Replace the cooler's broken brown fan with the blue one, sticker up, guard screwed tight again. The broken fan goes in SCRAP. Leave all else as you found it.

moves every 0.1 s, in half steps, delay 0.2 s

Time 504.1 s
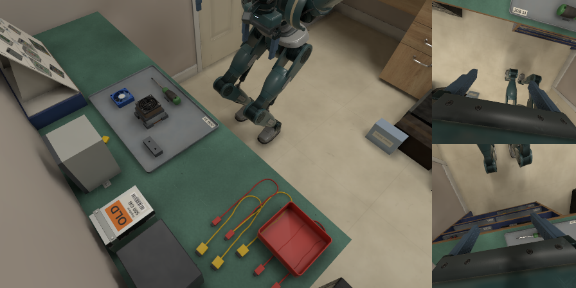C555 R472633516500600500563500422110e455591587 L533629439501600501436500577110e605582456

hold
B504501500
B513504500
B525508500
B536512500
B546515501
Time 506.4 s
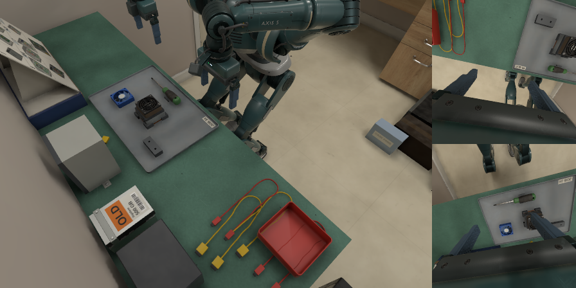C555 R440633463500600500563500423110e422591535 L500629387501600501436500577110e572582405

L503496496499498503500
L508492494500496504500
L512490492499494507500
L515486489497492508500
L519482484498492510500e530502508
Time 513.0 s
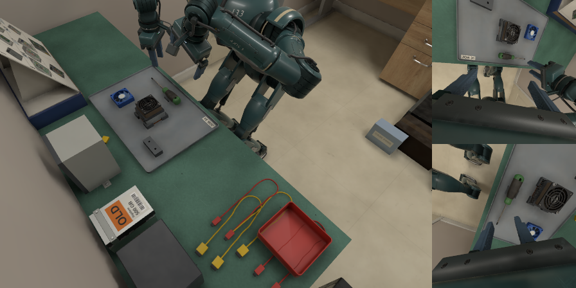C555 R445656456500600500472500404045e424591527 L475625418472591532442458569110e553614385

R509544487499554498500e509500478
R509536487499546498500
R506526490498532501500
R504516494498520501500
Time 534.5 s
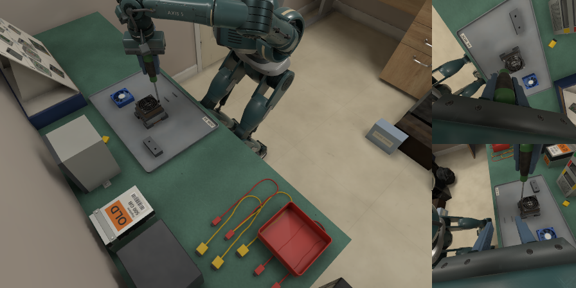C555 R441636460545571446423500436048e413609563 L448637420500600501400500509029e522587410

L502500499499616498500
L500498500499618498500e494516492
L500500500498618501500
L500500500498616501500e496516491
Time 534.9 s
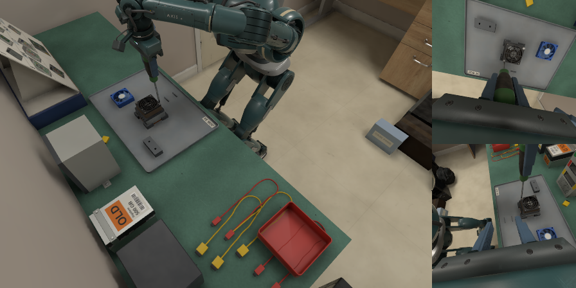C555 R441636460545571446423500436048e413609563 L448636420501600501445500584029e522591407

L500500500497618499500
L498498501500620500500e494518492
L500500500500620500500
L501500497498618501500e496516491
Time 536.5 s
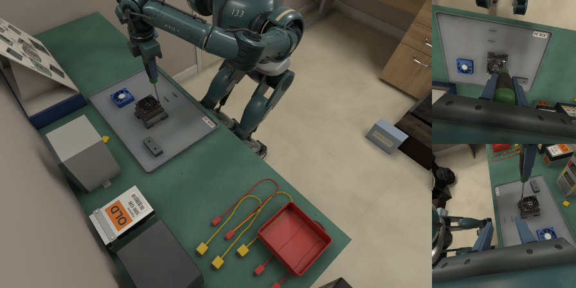C555 R441636460545571446423500436048e413609563 L448637420499600499557500418029e517605401

L500506500502448499500
hold
hold
hold
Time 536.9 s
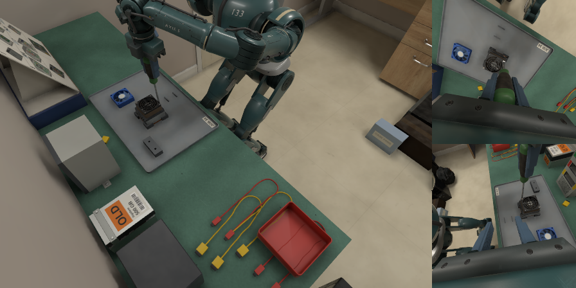C555 R441636460545571446423500436048e413609563 L448638420499600499581500441029e518605401

L500504500502456499500e504490503
L500504500502412499500
L500504500502392499500
L500504500502384499500e503484505
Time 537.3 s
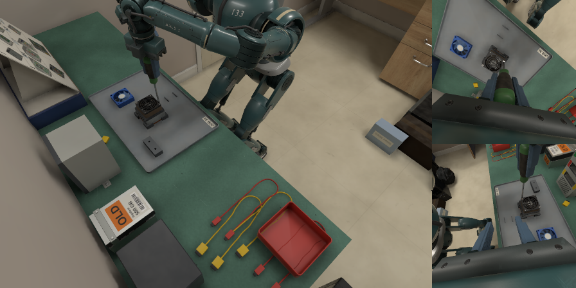C555 R441636460545571446423500436048e413609563 L448638420499600499592501460029e518604401

L500504500502380499500
L500504500502380499500e503482507
L500504500502382499500
L501504502502380499500e504482509
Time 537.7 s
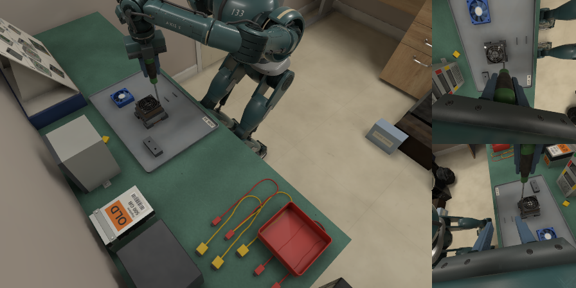C555 R441636460545571446423500436048e413609563 L448638420499600499590501544029e519600402

L501506502502380499500
L501506502502382499500e502482510
L500506500504382498500
L500506500504382498500e503482512
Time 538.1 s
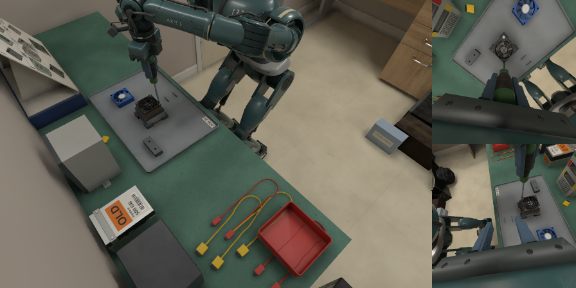C555 R441636460545571446423500436048e413609563 L448638420499600499522501598029e520597404

L501506502504380498500
L501506502502380499500e504480514
L501506502504380498500
L500506500504382498500e503478516
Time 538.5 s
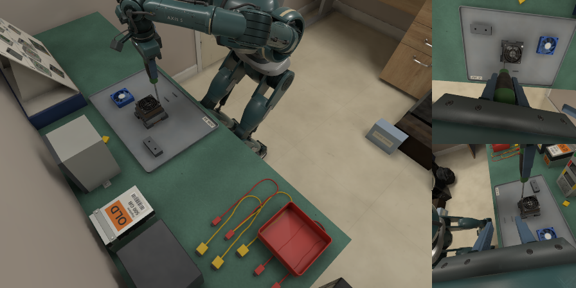C555 R441636460545571446423500436048e413609563 L448638420500600500438500578029e522592406

L499504503504380498500
L499504503502378499500
L501504502502380499500e504480518
L500504500503390501500e502490508
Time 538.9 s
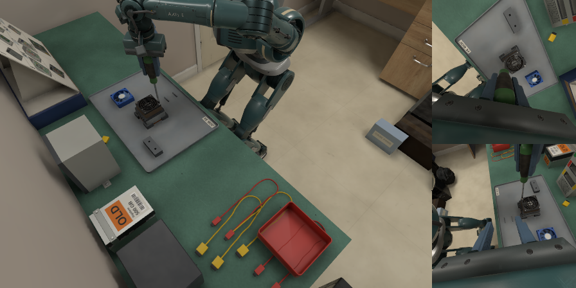C555 R441636460545571446423500436048e413609563 L448638420500600500400500500029e522588410

L500496500502432499500
L500490500502482499500
L501490502500544500500
L501494502500594500500
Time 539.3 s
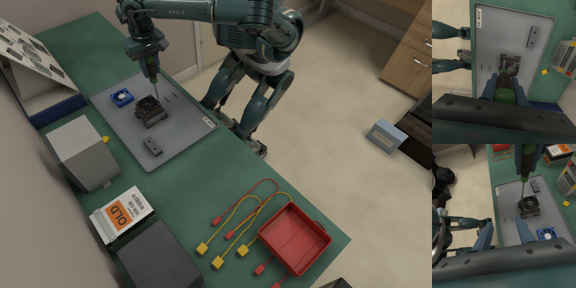C555 R441636460545571446423500436048e413609563 L448638420500600500418500442029e523585412

L500500500500614500500e494522483
L499500498498616501500
L500498500498618501500e496512491
L502500499499618498500
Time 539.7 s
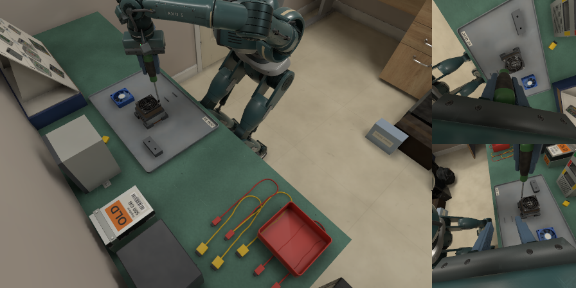C555 R441636460545571446423500436048e413609563 L448636420500600501400500506029e522588409

L500500500497616499500e496516491
L500500500498618501500
L500500500500620500500e495518489
L502500499499618498500
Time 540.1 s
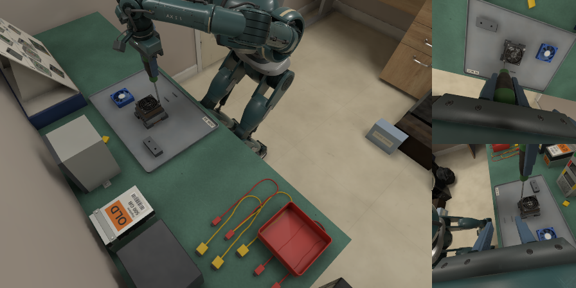C555 R441636460545571446423500436048e413609563 L448636420500600500442500581029e521592407

L500500500498616501500e496516491
L500500500498618501500
L499498498500618500500e495516494
L499500498499618498500
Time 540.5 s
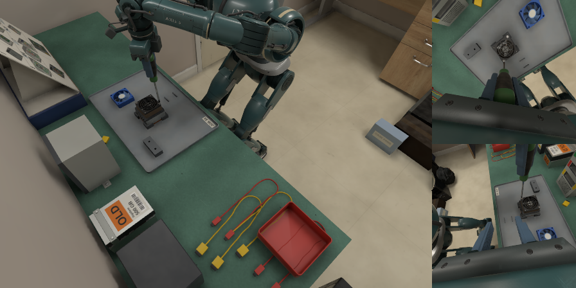C555 R441636460545571446423500436048e413609563 L448636420500600500527500596029e520596404

L500500500498618501500
L500500500498618501500e497514495
L500500500500616500500
L498500501500618500500e494512496
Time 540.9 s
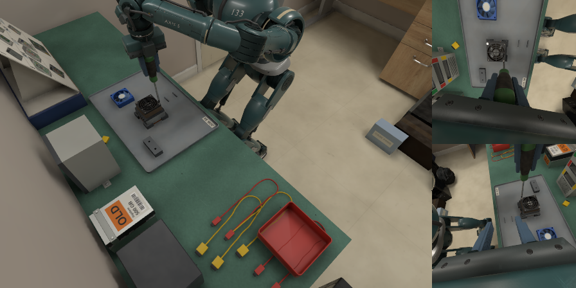C555 R441636460545571446423500436048e413609563 L448636420500600499592500539029e519600403

L498500501498620501500
L500500500498614501500
L500502500500596500500e499508498
L500504500500570500500
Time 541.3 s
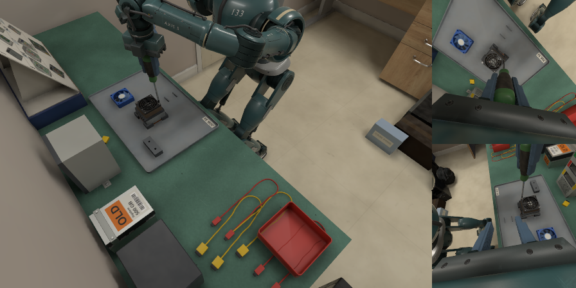C555 R441636460545571446423500436048e413609563 L448636420500600499588500453029e518603402

L500506500498538501500e504498498
L500512500500506500500
L500508500500464500500
L500504500500434500500
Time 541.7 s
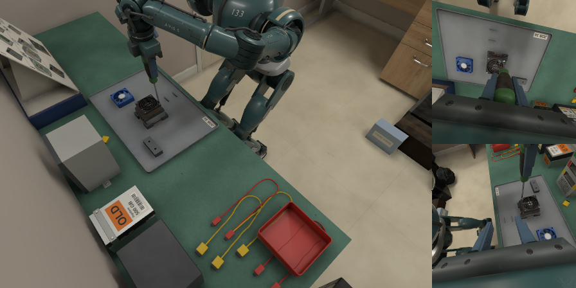C555 R441636460545571446423500436048e413609563 L448637420499600499560500420029e518604401

L500504500502448499500
hold
hold
hold
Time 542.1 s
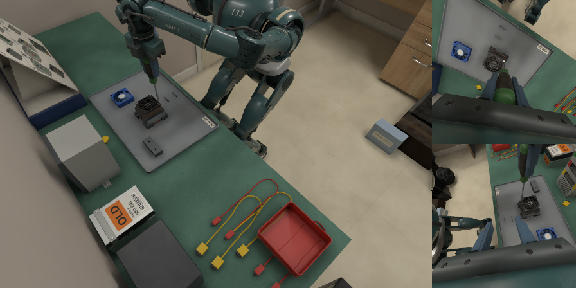C555 R441636460545571446423500436048e413609563 L448637419499600500583500444029e518604401

L500504500499456498500e504488505
L500504500501414497500
L500504500502394499500
L503504501502384499500e507482506
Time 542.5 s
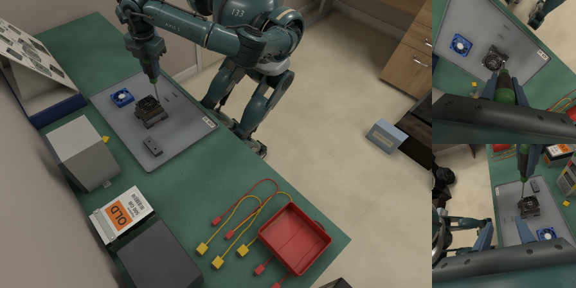C555 R441636460545571446423500436048e413609563 L448637420499600499593500464029e518603401

L503504501502380499500
L501504502501380497500
L500504500501382497500e501484511
L501504502501382497500
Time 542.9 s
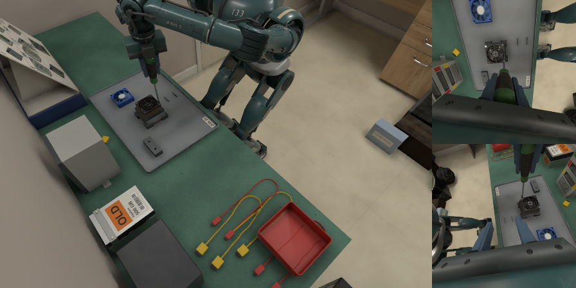C555 R441636460545571446423500436048e413609563 L448637420499600499593501537029e520600402

L501504502502382499500e504480509
L501506502502382499500
L501506502504382498500e505482511
L501506502504382498500
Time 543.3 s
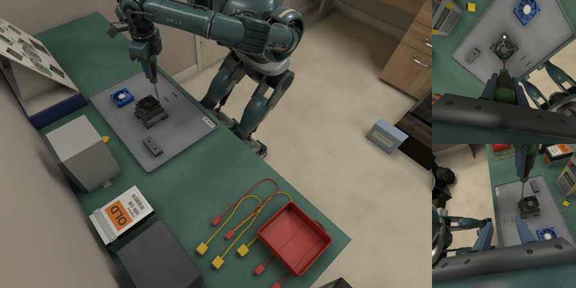C555 R441636460545571446423500436048e413609563 L448637420500600499530501595029e521596404

L501506502504382498500e504480514
L501506502504380498500
L499506503504382498500
L499506503504380498500e501478517
